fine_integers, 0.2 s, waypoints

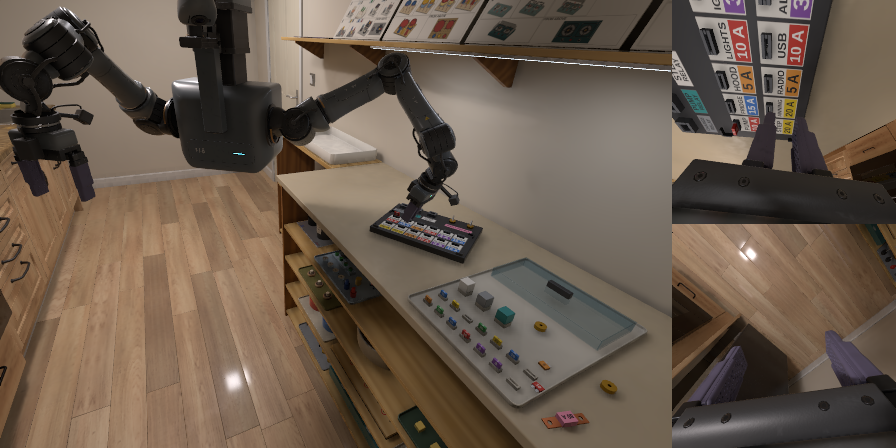R 566 -113 280, 0 0 -100, 0 100 0, 94. L 122 628 89, -19 -30 -93, 84 -55 0, 22. Base. Camera 1123 503 572, -88 -9 -47, -13 99 5
56571,-11310,27963,5,31415,-8,9400,12213,62812,8890,25754,13951,-4714,2230,0,0,0

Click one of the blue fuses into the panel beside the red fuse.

56563,-11314,27944,4,31415,5,9400,18267,64600,8900,26810,13182,-3935,2230,-1,0,1
